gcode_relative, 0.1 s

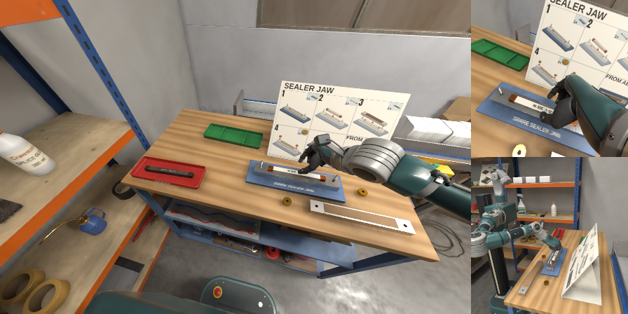R 501 -134 100, 3 38 -92, 100 -5 1, 20, tips 16 23 124, 15 71 125, 6 44 74, -10 40 66, -21 40 59. Base. Camera 129 13 519, 65 14 -75, 21 -98 0

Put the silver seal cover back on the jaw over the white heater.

M100 (little) 0.4 -1.1 1.3
